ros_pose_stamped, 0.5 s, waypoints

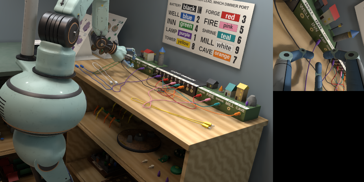R 522 284 72, 86 -1 -51, 24 -88 41, 27, tips 0 -22 133, 19 11 132, -18 11 133. Base. Camera -437 -1158 539, 54 77 -34, 84 -54 11
pose: {position: {x: 0.5222, y: 0.2844, z: 0.0715}, orientation: {x: 0.843, y: 0.213, z: 0.478, w: 0.125}}
gripper: {position: 0.0271}
thumb: {thumb_x: 0.0000, thumb_y: -0.0216, thumb_z: 0.1329}
index: {index_x: 0.0188, index_y: 0.0108, index_z: 0.1325}
middle: {middle_x: -0.0184, middle_y: 0.0106, middle_z: 0.1329}
base: {forward: 0.0000, left: 0.0000, turn_left: 0.000}

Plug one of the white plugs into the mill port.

pose: {position: {x: 0.4735, y: 0.2601, z: 0.0825}, orientation: {x: 0.898, y: -0.036, z: 0.395, w: 0.191}}
gripper: {position: 0.0273}
index: {index_x: 0.0190, index_y: 0.0107, index_z: 0.1326}
middle: {middle_x: -0.0192, middle_y: 0.0113, middle_z: 0.1329}
